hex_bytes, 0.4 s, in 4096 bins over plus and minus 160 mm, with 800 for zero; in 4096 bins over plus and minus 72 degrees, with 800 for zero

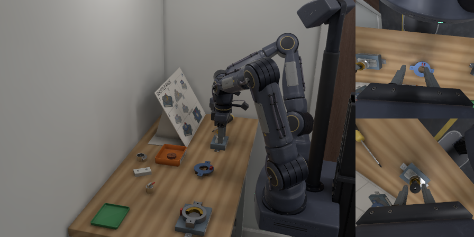R 193 780 1715, 0 100 0, 52 0 -85, 36. L 179 738 1497, 0 100 0, -27 0 -96, 48. Base. Camera 1737, 0 40 92, 100 0 0

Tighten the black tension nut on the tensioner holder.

80A7F97FC7FE8012F7AC5800800800800800800908800800800
